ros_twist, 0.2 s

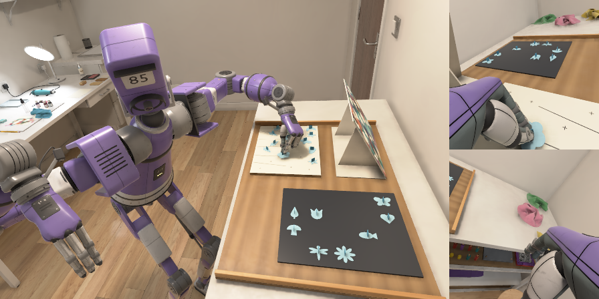R 316 -367 1117, 0 0 -100, 100 0 0, 96, tips 15 -12 123, 21 106 124, 4 106 125, -13 107 122. L 331 377 926, -10 -38 -92, -96 28 -2, 0, tips 15 -40 125, 17 -51 125, 6 -45 66, -11 -42 58. Camera 850 -427 1587, -61 57 -55, 74 66 -13

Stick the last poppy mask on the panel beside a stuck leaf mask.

right_twist: {linear: {x: 0.000, y: 0.000, z: 0.000}, angular: {x: 0.00, y: 0.00, z: 0.00}}
right_gripper: {position: 0.096}
right_thumb: {thumb_x: 0.000, thumb_y: 0.000, thumb_z: 0.000}
right_index: {index_x: 0.000, index_y: 0.000, index_z: 0.000}
right_middle: {middle_x: 0.000, middle_y: 0.000, middle_z: 0.000}
right_ring: {ring_x: 0.000, ring_y: 0.000, ring_z: 0.000}
left_twist: {linear: {x: 0.000, y: 0.000, z: -0.031}, angular: {x: 0.00, y: 0.00, z: 0.00}}
left_gripper: {position: 0.000}
left_thumb: {thumb_x: 0.000, thumb_y: 0.000, thumb_z: 0.000}
left_index: {index_x: 0.000, index_y: 0.000, index_z: 0.000}
left_middle: {middle_x: 0.000, middle_y: 0.000, middle_z: 0.000}
left_ring: {ring_x: 0.000, ring_y: 0.000, ring_z: 0.000}
